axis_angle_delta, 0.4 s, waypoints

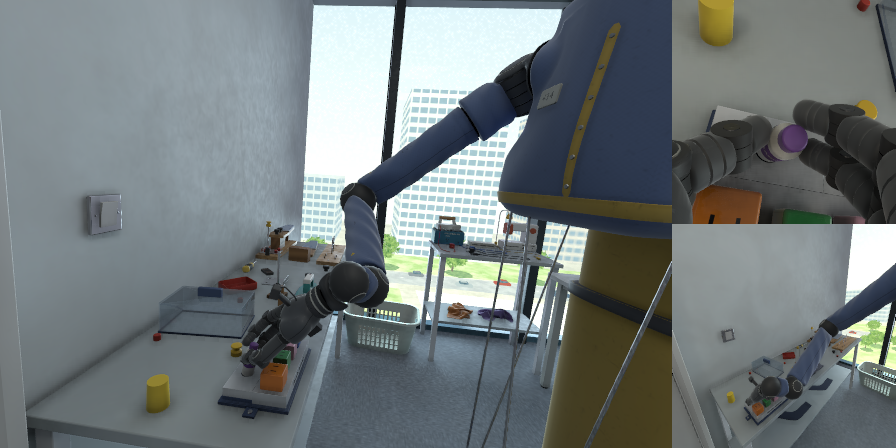R 754 -59 91, 68 -29 -68, -18 -96 23, 16, tips 0 -20 177, 15 15 177, -15 21 179. Base. Camera 700 582 464, -16 -98 -15, -99 15 7

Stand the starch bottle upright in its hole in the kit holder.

position: 0.2 0.2 -0.4; rotation: -0.25 0.97 0.00 4.1; gripper: 0.0; thumb: 0.0 0.7 -0.2; index: 0.0 -0.1 0.0; middle: 0.0 -1.0 -0.3
base: 0.0 0.1 0.0
